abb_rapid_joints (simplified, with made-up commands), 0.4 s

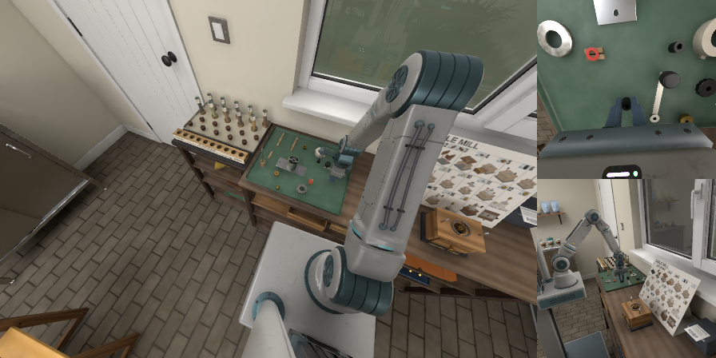R joints -5 41 1 120 -1 20 -80, 487 44 35, -1 0 -100, 100 -6 -1, 15. Torso joints 540. Base. Camera -14 174 755, 47 18 -87, 35 -94 0
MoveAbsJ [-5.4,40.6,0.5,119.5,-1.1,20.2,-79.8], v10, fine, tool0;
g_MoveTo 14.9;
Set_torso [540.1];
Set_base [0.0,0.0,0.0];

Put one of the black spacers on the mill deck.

MoveAbsJ [7.7,36.5,1.8,123.4,-3.2,20.4,-87.2], v300, fine, tool0;
g_MoveTo 0.5;
